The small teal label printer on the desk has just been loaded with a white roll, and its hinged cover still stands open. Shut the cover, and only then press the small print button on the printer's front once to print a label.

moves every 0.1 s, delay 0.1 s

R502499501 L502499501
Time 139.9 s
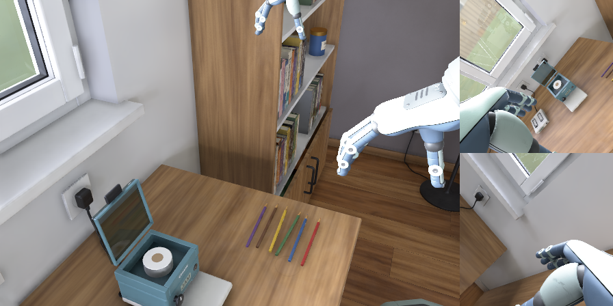C534 R526571470501600500409501541081t513490603i518589604m503590605r489590602e617533467 L546571347500600500591500458081t513510603i518411604m503411605r489410602e608520380

L495502504
L485506510500500501500
L473511516501500502500e487503505
L463514522501500503500
L457517525501500504500
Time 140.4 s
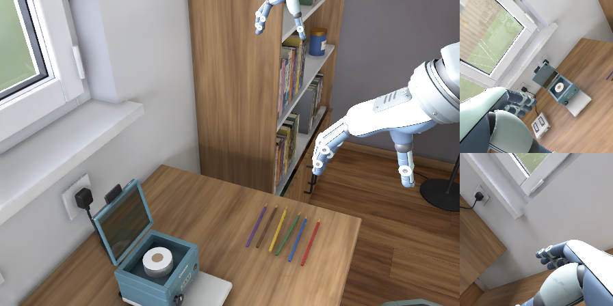C534 R526571470501600500409501541081t513490603i518589604m503590605r489590602e617533467 L538574352499600501591502458081t513510603i518411604m503411605r489410602e604520381

L456518526501500504500
L456518525501500504500
L457517525501500504500
L457518525502500504500
L457518526502500504500e469516507
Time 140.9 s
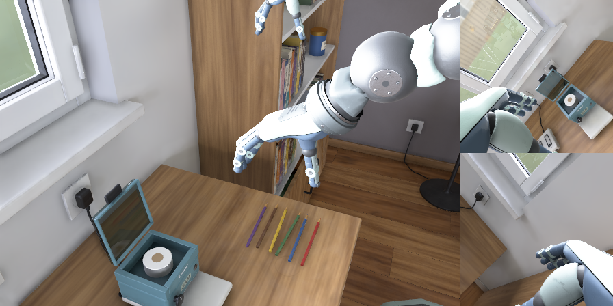C534 R525571470501600500409501541081t513490603i518589604m503590605r489590602e617533467 L514584365493600503590508458081t513510603i518411604m503411605r489410602e591525385

L456519525501500504500
L456520525501500504500
L457520525501500504500
L458519525501499504500
L458519525502499504500
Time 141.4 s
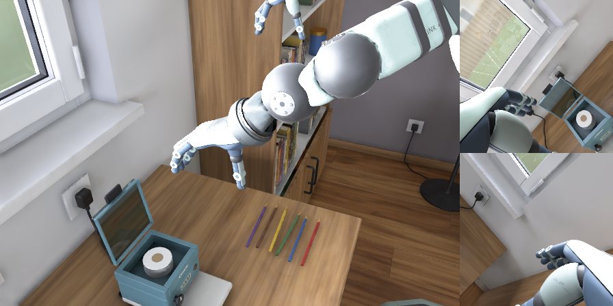C534 R525571470501600500409501541081t513490603i518589604m503590605r489590602e617533467 L490595378488599506590513458081t513510603i518411604m503411605r489410602e576534387

L457520525502500504500
L457521525501500504500
L458522524501500504500
L458523524501500504500
L458523524501500504500
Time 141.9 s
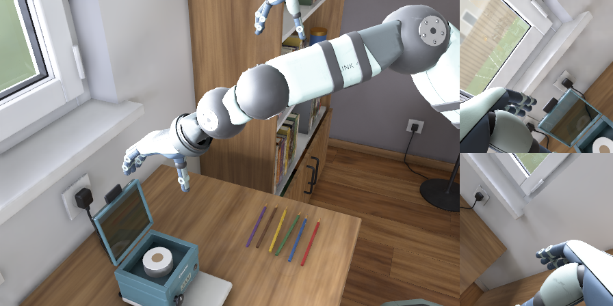C534 R525571470501600500409501541081t513490603i518589604m503590605r489590602e617533467 L466607391482598508589520459081t513510603i518411604m503410605r489410602e562547387

L464520521501500504500
L472516516
L483510510501499502500
L494503504
hold
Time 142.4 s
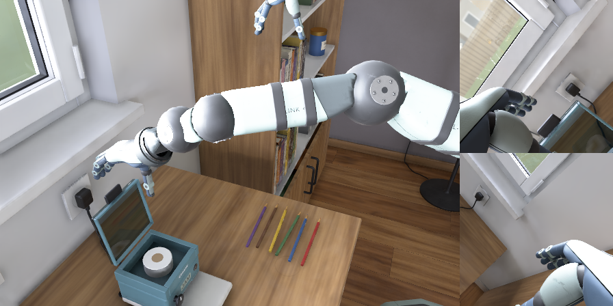C534 R525571470501600500409501541081t513490603i518589604m503590605r489590602e618533467 L451616400479597510589524460081t513510603i518411604m503411605r489410602e551564382

hold
hold
hold
hold
L503499501
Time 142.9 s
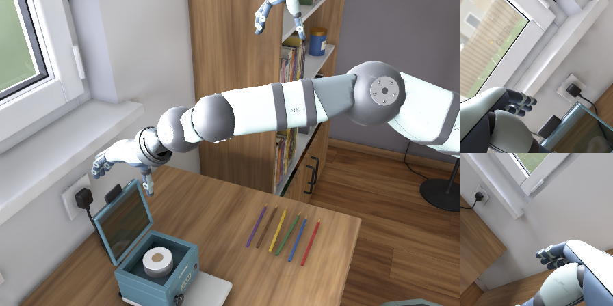C534 R525571470501600500409501541081t513490603i518589604m503590605r489590602e618533467 L451615400478597510589524460081t513510603i518411604m503411605r489410602e551565382

hold
hold
hold
hold
L500513500500501500500
L498526500
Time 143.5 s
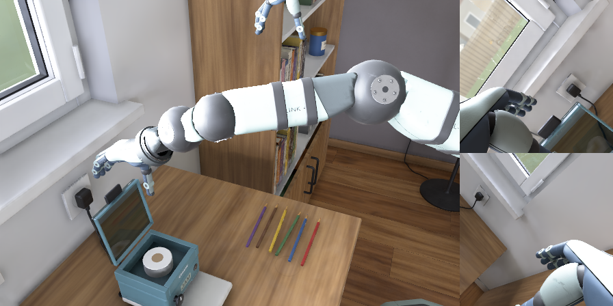C534 R526571470501600500409501541081t513490603i518589604m503590605r489590602e618533467 L451615400478597510589524460081t513510603i518411604m503411605r489410602e551564383

L498531500
L502528501
L511519497499500501500
L520509494
L526501490500500501500
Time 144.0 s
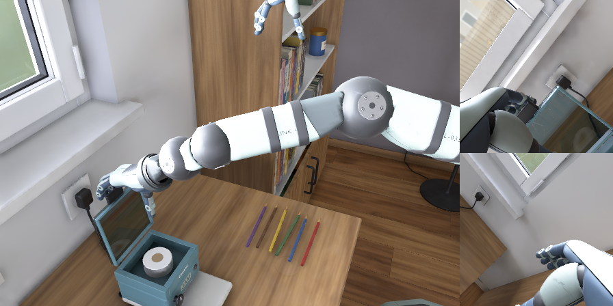C534 R525571470501600500409501541081t513490603i518589604m503590605r489590602e618533467 L451629399478597510588524459081t513510603i518410604m503410605r489410602e549570384

L529500488
L532503486500500501500
L535508485
L537514484501500501500
L537520484501500501500i500501500e503498506
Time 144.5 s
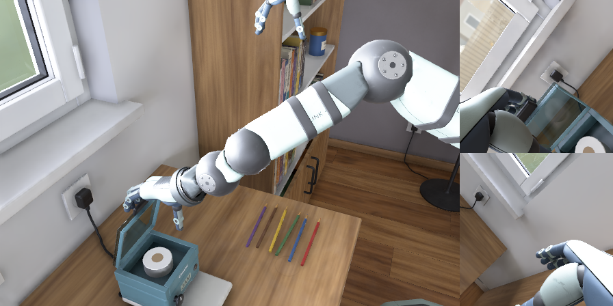C534 R525571470501600500409501541081t513490603i518589604m503590605r489590602e617533467 L466631393476597510588526460081t513510603i518410604m503410605r489410602e555559390

L533526486
L528530488500500501500
L522532491
L517532493501500501500
L511529496
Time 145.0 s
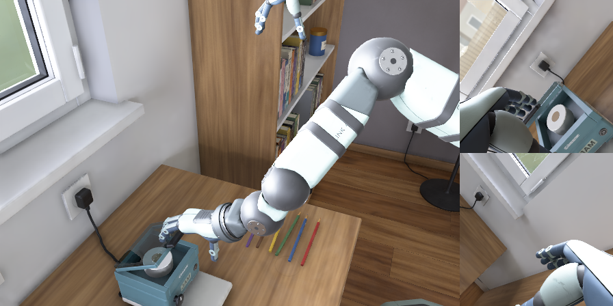C534 R526571470501600500409501541081t513490603i518589604m503590605r489590602e617533467 L481645386474596511587529460081t513510603i518411604m503410605r489410602e555560392

L508525497500501501500
L505520499
L503515500500500501500
L501508500
hold
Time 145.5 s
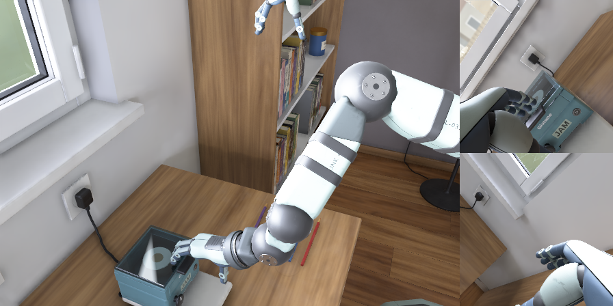C534 R525571470501600500409501541081t513490603i518589604m503590605r489590602e617533467 L484658384472595512586530460081t513510603i518411604m503410605r489410602e551568390

hold
hold
L506494499m500502501
L512489496
L521487492500500500500
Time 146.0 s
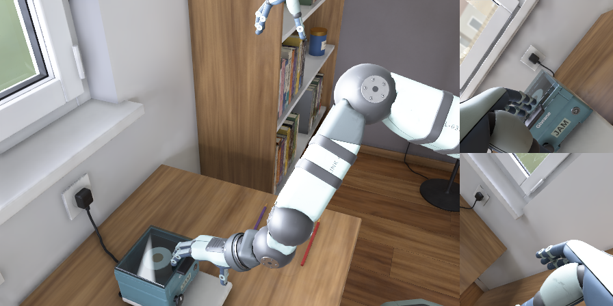C534 R525571470501600500409501541081t513490603i518589604m503590605r489590602e617533467 L485658384472595513586531460081t513510603i518411604m503409605r489410602e551568389

L528492488501500501500
L531503487
R502500500 L528514488501500501500
L521524492e490521490
L514530495500500501500e489528491
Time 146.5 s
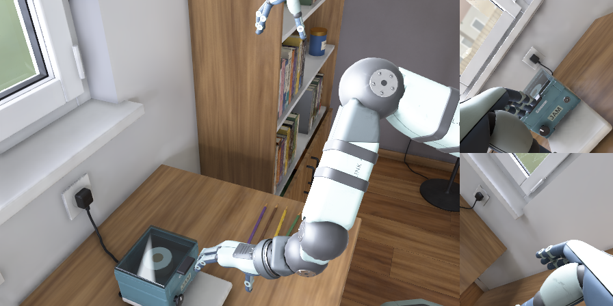C534 R526571470501600500409501541081t513490603i518589604m503590605r489590602e617533467 L497657378470595513586533461081t513510603i518411604m503411606r489410602e551566385

L508527498500501502500e491526494
L504520499
L502511500
hold
hold
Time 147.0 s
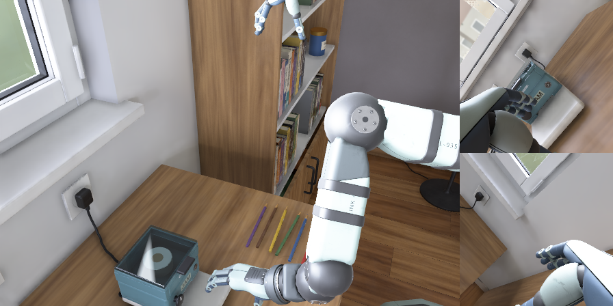C534 R525571470501600500409501541081t513490603i518589604m503590605r489590602e617533467 L501669377469594514585534460081t513510603i518411604m503411606r489410602e547577382

hold
hold
hold
L501498500
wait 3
Lt504498501i500498499m500499499
Lt528480501i501490496m500492499r500498499
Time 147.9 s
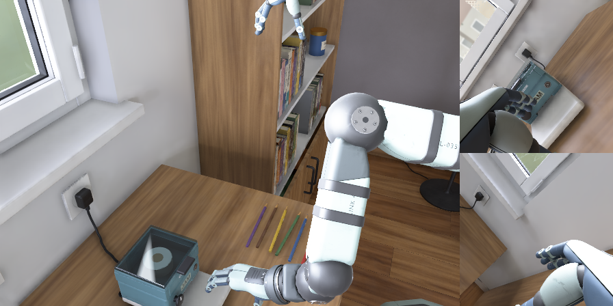C534 R526571470501600500409501541081t513490603i518589604m503590605r489590602e617533467 L501669377469594514585534460081t513510603i518411604m503411606r489410602e547576382

Lt548454491i503479488m500484496r499490496
Lt546431474i504474482m500472489r497479490
Lt516423461i504477480m500469483r497477486
Lt491441466m500480487r497479484
Li501493492m500491492r498488490
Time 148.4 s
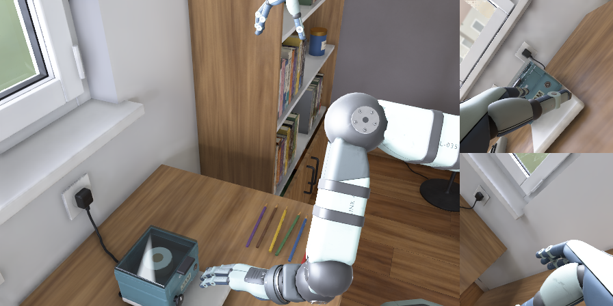C534 R525571470501600500409501541081t513490603i518589604m503590605r489590602e617533467 L501669377469594514585534460050t567448583i521387590m503383596r487392594e547576382

Lt488488494i501500500m500500499
Lt495501504i501503503m500521513r500507506
Lt492508511i502513511m501567512r502544518
Lt486514513i502517512m501588479r505581499
Lt480513509i502516510m501569455r506578464
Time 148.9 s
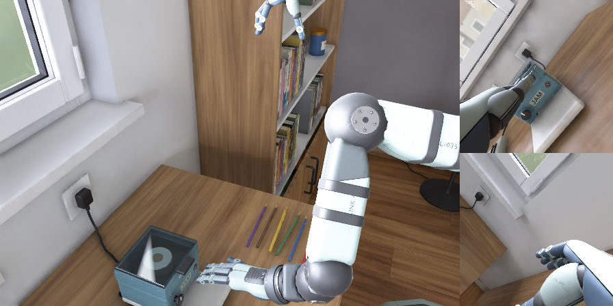C534 R525571470501600500409501541081t513490603i518589604m503590605r489590602e617533467 L500669377469594514585534460013t549418569i523387590m504398603r486391593e547576382

Lt484512507i501512506r506548451
Lt491508503i500506502
Lt497502500i500504501
Lt499502500i500499499m500500495r500500495
L498503506r500499496
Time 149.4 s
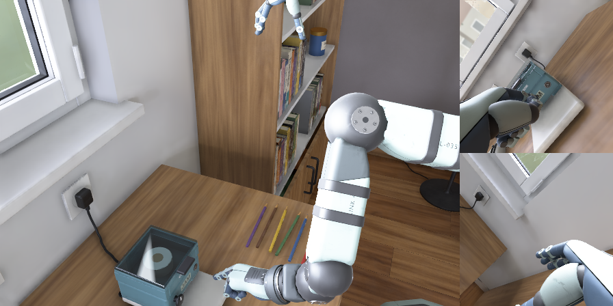C534 R525571470501600500409501541081t513490603i518589604m503590605r489590602e617533467 L501669377469594514585534460000t528433580i524410604m505467558r492469553e547576382

L492510515501499500500
L488514522
L488512523
L489507519
L489502512
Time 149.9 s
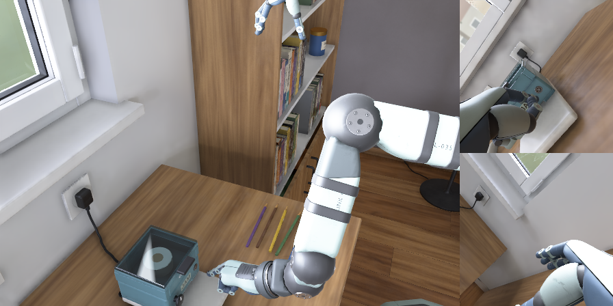C534 R525571470501600500409501541081t513490603i518589604m503590605r489590602e617533467 L496675384469594515586534461000t528434580i524411604m505467554r492468549e547579386

L490499506
L492498504
L494498504
L496498503
L498499502
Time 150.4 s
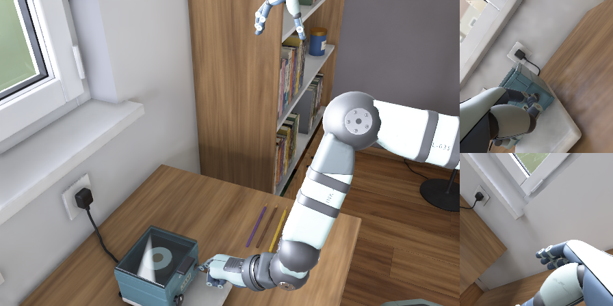C534 R525571470501600500409501541081t513490603i518589604m503590605r489590602e617533467 L491675388469594515586534461000t528434580i524411604m505467554r492468549e547579388

L500499501i501496497
Li501495497
Li501494496
Li501494495
L504499499
L509499497i501494494
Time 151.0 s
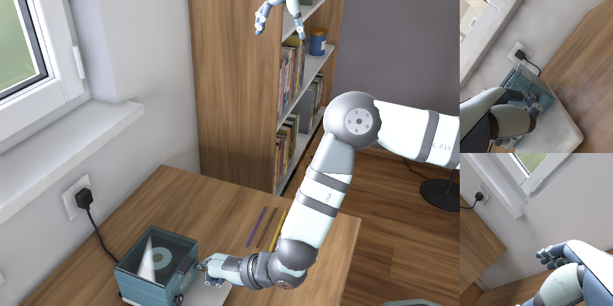C534 R526571470501600500409501541081t513490603i518589604m503590605r489590602e617533467 L490675388469594515586535461000t528434580i524411604m505467554r492468549e547579388

L518497493i501495496
L528492488499500499500i500499501
L534482485498500496500i500499501
L535469486497500494500i500500502
L530463489497500492500i500502502
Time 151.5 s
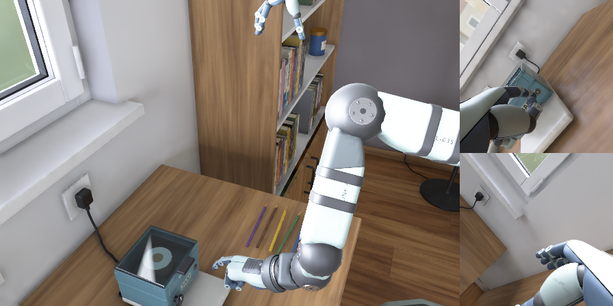C534 R525571470501600500409501541081t513490603i518589604m503590605r489590602e617533467 L502670383472595513587531461000t528434580i525406600m505467554r492468549e548575388

L522466492497500492500
L513475495498500494500
L506488497
hold
L501500500
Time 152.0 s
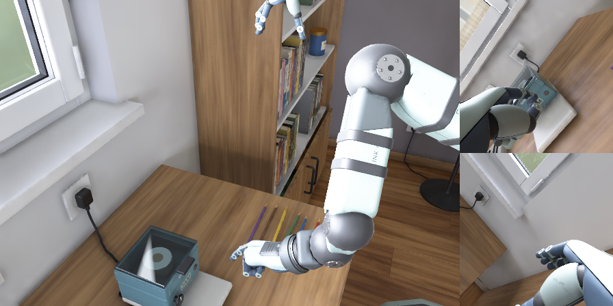C534 R526571470501600500409501541081t513490603i518589604m503590605r489590602e617533467 L510658380481598509589521460000t528434580i525407602m505467554r492468549e554561389

hold
hold
hold
hold
hold
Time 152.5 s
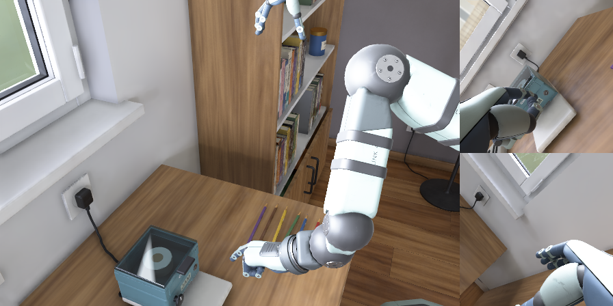C534 R526571470501600500409501541081t513490603i518589604m503590605r489590602e617533467 L510658380481598509589521460000t528434580i525407602m505467554r492468549e554561389

hold
hold
hold
hold
hold
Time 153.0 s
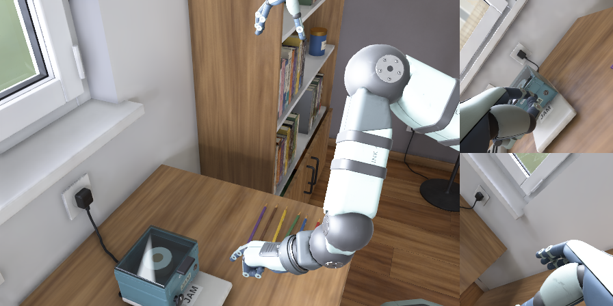C534 R525571470501600500409501541081t513490603i518589604m503590605r489590602e617533467 L510658380481598509589521460000t528434580i525407602m505467554r492468549e554561389

hold
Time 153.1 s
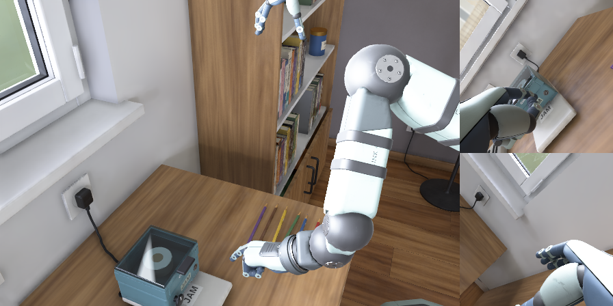C534 R526571470501600500409501541081t513490603i518589604m503590605r489590602e617533467 L510658380481598509589521460000t528434580i525407602m505467554r492468549e554561389

hold
hold
hold
hold
hold
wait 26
done
